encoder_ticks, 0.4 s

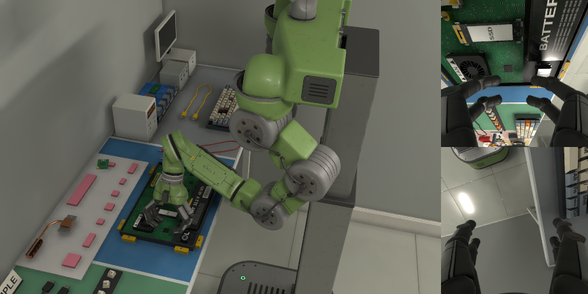R joints 82 -16 80 46 124 143 57, 138 -613 81, 0 0 -100, 96 -27 0, 126, tips 18 -74 147, 18 74 147, -18 74 147, -18 -74 147. L joints -17 -57 74 91 37 -144 63, 322 205 45, 3 32 -95, -100 8 -1, 45, tips 18 32 133, 18 -28 131, -18 -28 131, -18 28 131. Torso joints 677. Base. Camera -47 1121 1109, 18 -77 -62, -97 -25 2
2981,1868,2959,2573,3455,3676,2697,126,18,-74,147,18,74,147,-18,74,147,-18,-74,147,1855,1401,2891,3086,2472,411,2762,45,18,32,133,18,-28,131,-18,-28,131,-18,28,131,677,0,0,2048

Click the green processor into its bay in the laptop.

2981,1868,2958,2573,3455,3675,2697,126,18,-74,147,18,74,147,-18,74,147,-18,-74,147,1797,1603,2813,3009,2415,513,2543,42,18,29,131,18,-28,131,-18,-28,131,-18,28,131,677,0,0,2048
